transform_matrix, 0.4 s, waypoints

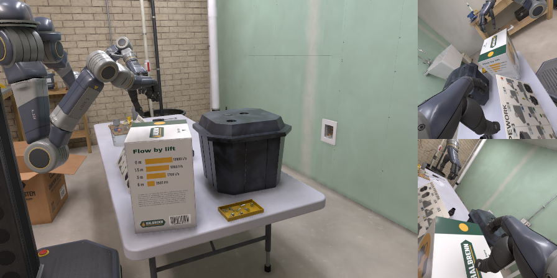R 420 -140 935, 30 29 -91, 66 63 42, 67, tips 15 6 125, 24 88 125, 7 87 125, -10 40 66, -21 39 59. L 422 320 934, 0 0 -100, -38 92 0, 74, tips 15 -3 124, 23 -91 125, 7 -92 125, -10 -40 66, -22 -39 60. Base. Camera 312 -1185 1107, 28 92 -28, 95 -30 -4
right matrix: -0.690 0.657 0.304 0.420 0.723 0.626 0.292 -0.140 0.002 0.421 -0.907 0.935; gripper: 0.067; thumb: 0.015 0.006 0.125; index: 0.024 0.088 0.125; middle: 0.007 0.087 0.125; ring: -0.010 0.040 0.066; little: -0.021 0.039 0.059
left matrix: -0.925 -0.381 -0.003 0.422 -0.381 0.925 0.000 0.320 0.003 0.001 -1.000 0.934; gripper: 0.074; thumb: 0.015 -0.003 0.124; index: 0.023 -0.091 0.125; middle: 0.007 -0.092 0.125; ring: -0.010 -0.040 0.066; little: -0.022 -0.039 0.060
base: 0.000 0.000 0.000

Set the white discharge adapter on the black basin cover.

right matrix: -0.690 0.656 0.304 0.420 0.723 0.625 0.292 -0.140 0.002 0.422 -0.907 0.935; thumb: 0.016 0.005 0.124; index: 0.024 0.087 0.126; middle: 0.006 0.087 0.124
left matrix: -0.925 -0.381 -0.003 0.421 -0.381 0.925 0.001 0.320 0.002 0.002 -1.000 0.934; index: 0.023 -0.092 0.125; little: -0.021 -0.039 0.059
base: 0.026 0.115 -0.041
